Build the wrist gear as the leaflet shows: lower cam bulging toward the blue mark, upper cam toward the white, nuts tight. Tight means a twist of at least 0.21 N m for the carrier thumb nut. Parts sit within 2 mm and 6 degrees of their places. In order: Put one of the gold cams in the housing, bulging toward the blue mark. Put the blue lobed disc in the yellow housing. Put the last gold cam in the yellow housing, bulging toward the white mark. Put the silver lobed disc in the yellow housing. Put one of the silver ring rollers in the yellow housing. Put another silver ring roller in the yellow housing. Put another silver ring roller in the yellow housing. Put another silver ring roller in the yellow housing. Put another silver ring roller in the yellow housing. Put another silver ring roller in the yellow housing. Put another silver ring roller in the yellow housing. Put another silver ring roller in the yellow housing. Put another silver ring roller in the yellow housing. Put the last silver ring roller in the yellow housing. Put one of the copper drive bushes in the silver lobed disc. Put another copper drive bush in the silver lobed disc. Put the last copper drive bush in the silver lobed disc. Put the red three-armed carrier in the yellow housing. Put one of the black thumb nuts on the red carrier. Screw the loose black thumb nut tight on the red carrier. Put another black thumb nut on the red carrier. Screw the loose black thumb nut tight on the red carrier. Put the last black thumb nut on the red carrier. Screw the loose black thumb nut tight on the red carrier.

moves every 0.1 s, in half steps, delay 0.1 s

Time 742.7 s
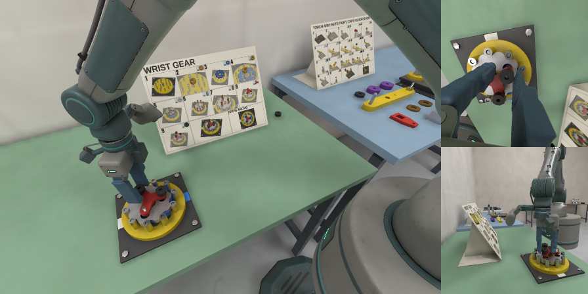C544 R444607328500600500503500600036e517486305

R491500499500406500500
R487500494501386502500
R487498492501384502500
R492496488500384500500
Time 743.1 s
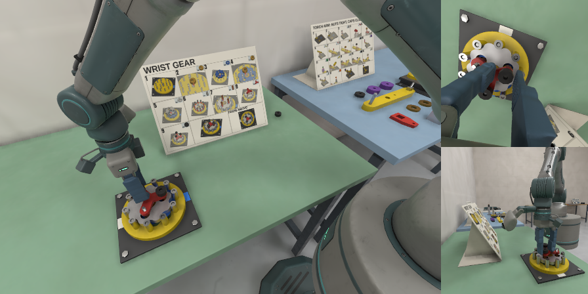C544 R442608328500600500447500585036e516487305

R495496485500384500500
R497496484498384501500
R501496483498384501500
R505498484498384501500
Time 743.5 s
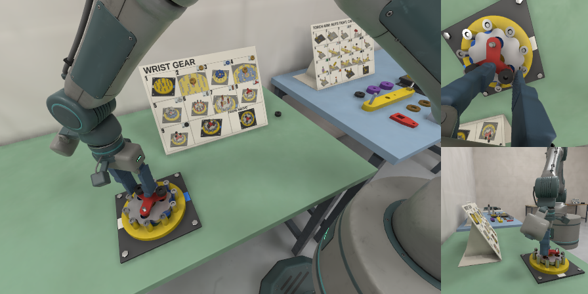C544 R440608325500600500401500512036e514488303

R507496483498384501500
R512496486500384500500
R515498489500384500500
R516496491498384501500
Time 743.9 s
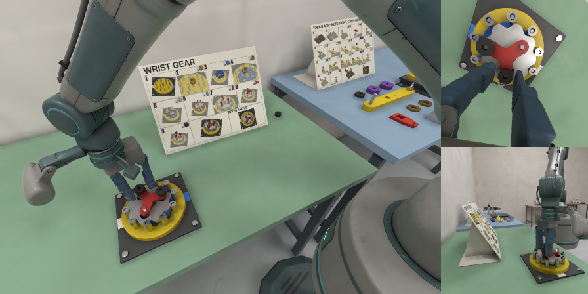C544 R441608321500600500428500431036e515487301

R519496494498384501500
R520496498500384500500
R519498500500384500500
R516498505500384500500
